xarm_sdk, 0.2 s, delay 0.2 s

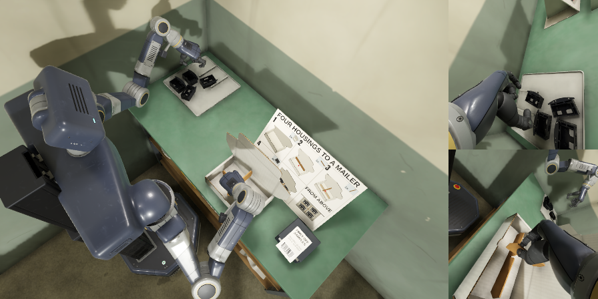R 349 -257 935, 26 0 -97, -1 100 0, 0, tips 15 38 124, 16 53 126, 7 45 63, -10 43 57, -22 41 52. L 595 292 1000, 11 8 -99, -64 77 0, 35, tips 15 -12 110, 15 -81 111, 6 -43 74, -10 -41 66, -22 -39 60. Base. Camera 93 -473 1906, 32 33 -89, 75 -66 2
right.set_servo_cartesian([348.8, -256.9, 934.5, -179.7, 14.9, -179.6])
right.set_gripper_position(0)
right.move_thumb(15.1, 38.3, 123.9)
right.move_index(16.4, 52.6, 125.7)
right.move_middle(6.5, 44.5, 63.4)
right.move_ring(-10.3, 42.6, 56.9)
right.move_little(-21.8, 41.5, 51.9)
left.set_servo_cartesian([594.5, 291.9, 1000.2, -179.8, 7.7, -140.3])
left.set_gripper_position(306)
left.move_thumb(15.1, -12.4, 110.1)
left.move_index(15.3, -80.7, 111.0)
left.move_middle(6.5, -43.2, 74.0)
left.move_ring(-10.1, -40.7, 66.3)
left.move_little(-21.7, -39.2, 59.8)
base.move(0.0, 0.0, 0.0)

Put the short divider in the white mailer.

right.set_servo_cartesian([348.7, -256.9, 934.5, -179.7, 14.9, -179.6])
right.move_thumb(16.1, 45.8, 121.8)
right.move_index(18.3, 45.1, 123.0)
right.move_middle(6.5, 44.5, 63.3)
right.move_ring(-10.6, 42.1, 56.5)
right.move_little(-21.2, 40.6, 52.5)
left.set_servo_cartesian([553.7, 368.5, 944.7, -192.6, 22.9, -163.6])
left.set_gripper_position(304)
left.move_thumb(14.7, -12.5, 110.9)
left.move_index(15.5, -80.3, 111.1)
left.move_middle(6.5, -43.2, 74.1)
left.move_little(-21.3, -39.3, 59.0)
base.move(0.0, -0.1, 0.0)
